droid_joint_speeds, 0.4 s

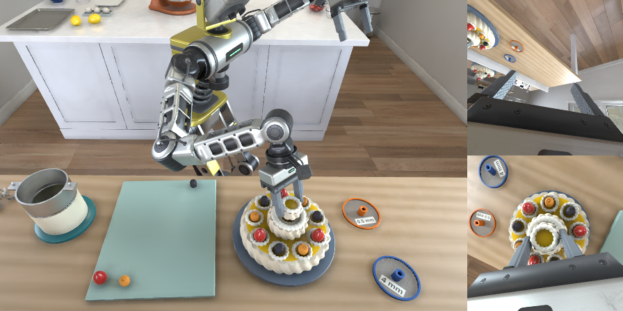R joints 59 57 -34 92 -123 102 39, 520 -419 143, 35 -14 -93, -38 -92 0, 56. L joints 125 38 -81 96 -82 85 -142, 481 105 385, 56 -26 -79, 42 91 0, 110. Torso joints 372. Camera 599 -831 692, -36 62 -70, 86 51 1

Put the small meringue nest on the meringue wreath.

[-0.10, 0.02, -0.01, 0.02, -0.02, -0.10, 0.02, 0.50, 0.00, 0.00, 0.00, 0.00, 0.00, 0.00, 0.00, 0.00, 0.000]
